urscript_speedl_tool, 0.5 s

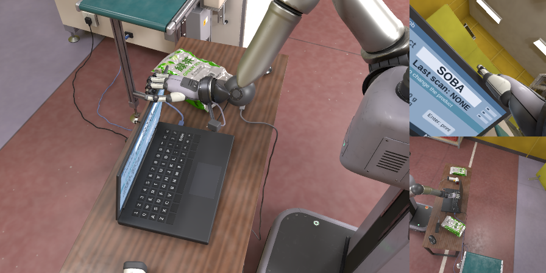R -112 658 616, -64 76 9, -73 -64 24, 0, tips 54 80 67, 19 68 88, 4 71 93, -11 67 89. Camera 858, 0 79 62, 100 0 0

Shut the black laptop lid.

speedl(in_tool([-0.010, -0.223, -0.038, 0.09, -0.01, -0.01]), a=5)
rq_move(255)
set_thumb([0.000, 0.000, 0.000])
set_index([0.000, 0.000, 0.000])
set_middle([0.000, 0.000, 0.000])
set_ring([0.000, -0.002, -0.001])
